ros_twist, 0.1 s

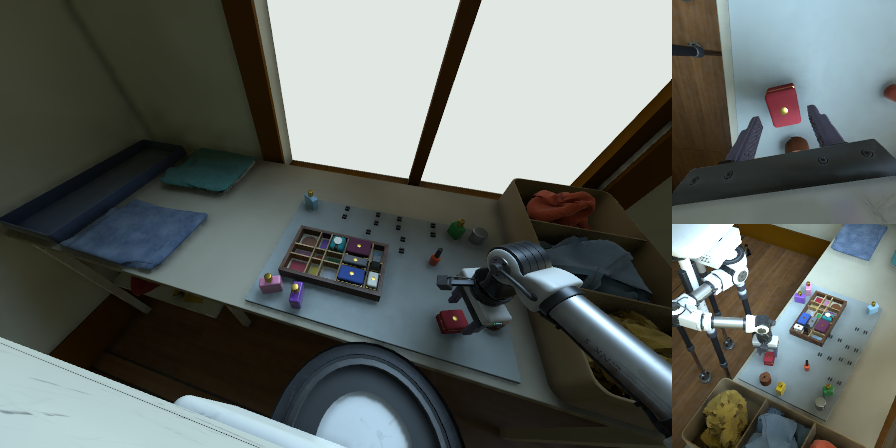R 519 -214 81, 0 1 -100, 95 33 0, 64. Base. Camera 246 21 620, 65 18 -74, 26 -97 0

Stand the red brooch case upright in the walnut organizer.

twist: {linear: {x: -0.001, y: -0.001, z: -0.061}, angular: {x: 0.00, y: 0.00, z: 0.00}}
gripper: {position: 0.064}
cmd_vel: {linear: {x: 0.000, y: 0.000}, angular: {z: 0.00}}
